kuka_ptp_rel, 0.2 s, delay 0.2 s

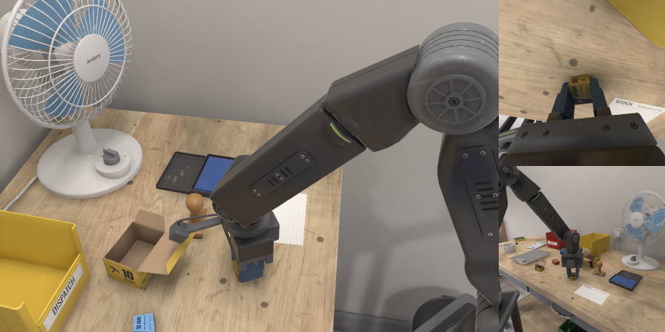R joints -34 21 121 0 38 -40, 326 161 22, 0 0 -100, 96 -28 0, 28. Camera -88 435 664, 62 -42 -66, -57 -82 -1

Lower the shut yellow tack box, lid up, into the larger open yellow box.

GRIP(26.0)
